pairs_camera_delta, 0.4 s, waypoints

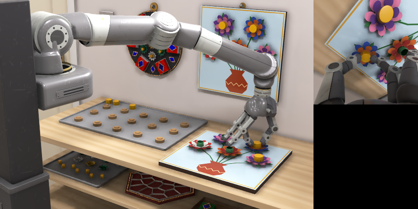R 372 132 1709, -3 95 32, -98 3 -18, 24, tips 0 -25 175, 30 119 162, 0 22 177, -30 114 166. Base. Camera 1527, 1 -95 -32

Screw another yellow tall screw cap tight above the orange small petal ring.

position x=+0 y=+0 z=+0 rotation rx=+0.0 ry=+1.1 rz=+0.4 grip=-15 thumb thumb_x=+0 thumb_y=+24 thumb_z=-10 index index_x=+0 index_y=+5 index_z=-5 middle middle_x=+0 middle_y=-36 middle_z=-18 ring ring_x=+0 ring_y=+3 ring_z=-3 | base forward=+0 left=+0 turn_left=+0.0
